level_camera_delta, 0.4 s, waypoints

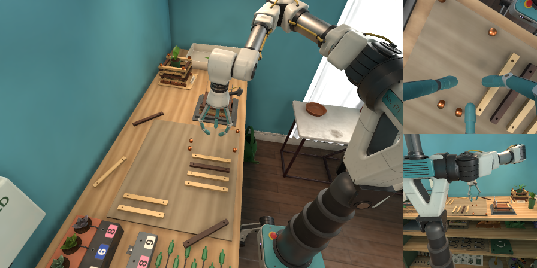R 72 603 616, 0 100 3, -17 3 -98, 39, tips 0 -26 199, 22 13 199, -22 13 199. Base. Camera 721, 2 71 70, 100 -3 0

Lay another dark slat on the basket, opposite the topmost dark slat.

R492547397497500500501t500500500i500500500m500500500 B500500500
